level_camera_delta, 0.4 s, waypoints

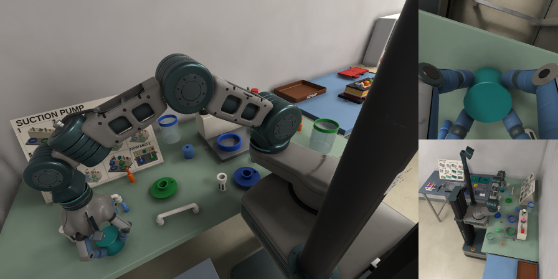R -312 488 264, 0 100 0, -100 0 3, 55, tips 0 -37 157, 36 0 158, 0 38 157, -38 0 157. Base. Camera 534, -5 59 81, 100 9 0

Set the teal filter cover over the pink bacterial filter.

R500492500500500500482t500514496i479500492m500480493r521500493 B500500500
